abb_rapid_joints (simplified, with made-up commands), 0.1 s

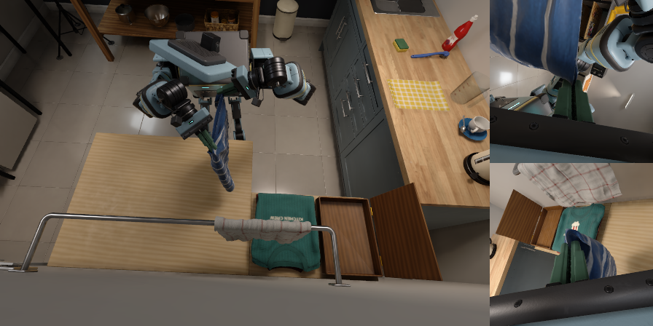R joints 142 8 -50 58 72 -81 40, 668 -3 460, 63 53 -56, 35 -84 -41, 2. L joints 145 27 -55 78 133 -81 68, 459 34 491, -8 -87 -49, -5 -49 87, 3. Torso joints 321. Base. Camera 1037 55 1131, -41 6 -91, 7 100 4
T_ROB_R: MoveAbsJ [141.6,7.9,-50.1,58.1,72.3,-80.7,39.7], v10, fine, tool0;
T_ROB_R: g_MoveTo 2.4;
T_ROB_L: MoveAbsJ [144.6,27.5,-55.0,77.6,132.9,-81.4,68.3], v10, fine, tool0;
T_ROB_L: g_MoveTo 2.6;
Set_torso [320.7];
Set_base [0.0,0.0,0.0];

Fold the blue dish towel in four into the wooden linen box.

T_ROB_R: MoveAbsJ [141.5,8.2,-50.1,58.6,72.2,-80.6,39.8], v150, fine, tool0;
T_ROB_R: g_MoveTo 0.0;
T_ROB_L: MoveAbsJ [144.7,27.5,-55.0,77.9,132.8,-81.2,68.4], v150, fine, tool0;
T_ROB_L: g_MoveTo 0.0;
Set_base [11.0,24.4,0.2];
